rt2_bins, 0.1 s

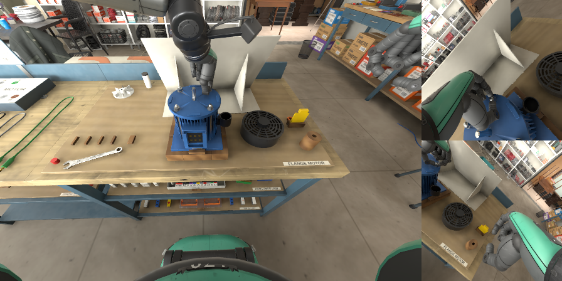R 381 -333 275, 1 0 -100, 98 18 1, 11, tips 17 28 106, 18 65 107, 7 43 74, -10 40 66, -21 39 60. L 522 -10 177, 0 0 -100, -98 21 0, 2, tips 17 -33 106, 18 -57 108, 7 -43 74, -10 -40 66, -22 -39 59. Base. Head -2 43. Camera 145 -4 410, 62 -2 -78, -3 -100 0

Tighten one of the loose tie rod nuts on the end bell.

0 128 128 128 128 128 128 226 128 128 128 128 128 128 128 128 128 128 128 128 128 128 128 128 128 128 129 128 93 255 128 125 126 128 130 126 128 128 128 128 128 128 128 128 128 128 128 128 128 128
